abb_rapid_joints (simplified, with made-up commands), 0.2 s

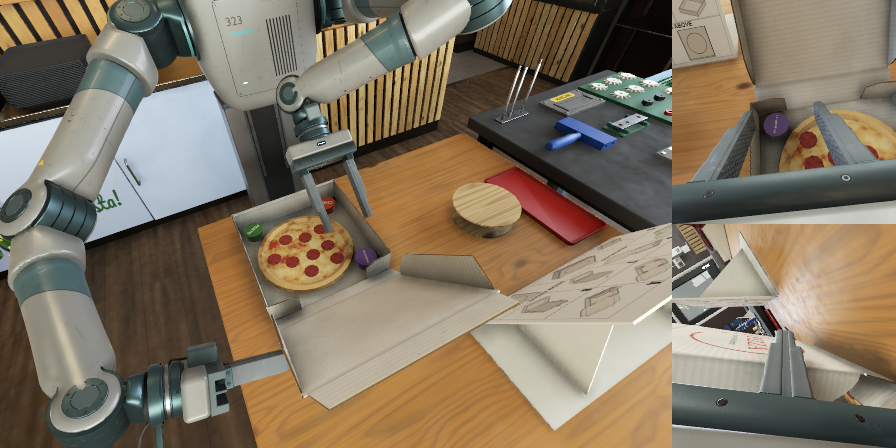R joints 61 39 -63 56 140 -71 39, 746 -199 94, 9 95 -31, -65 -18 -74, 0. L joints 102 5 -117 130 -137 93 -49, 551 -19 118, 74 -1 -67, -2 -100 -1, 75. Torso joints 665. Base. Camera 952 -224 571, -63 28 -72, 46 89 -6
T_ROB_R: MoveAbsJ [61.3,38.8,-62.8,55.6,140.0,-71.0,38.9], v10, fine, tool0;
T_ROB_R: g_MoveTo 0.0;
T_ROB_L: MoveAbsJ [101.6,5.2,-117.3,130.1,-136.9,93.3,-48.6], v10, fine, tool0;
T_ROB_L: g_MoveTo 74.6;
Set_torso [665.4];
Set_base [0.0,0.0,0.0];

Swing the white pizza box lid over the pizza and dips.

T_ROB_R: MoveAbsJ [61.8,39.3,-64.5,56.2,141.5,-70.1,49.6], v40, fine, tool0;
T_ROB_R: g_MoveTo 0.3;
T_ROB_L: MoveAbsJ [100.4,0.5,-110.5,131.0,-124.4,93.7,-46.8], v300, fine, tool0;
T_ROB_L: g_MoveTo 80.6;
Set_torso [663.9];
Set_base [-0.1,0.1,0.0];
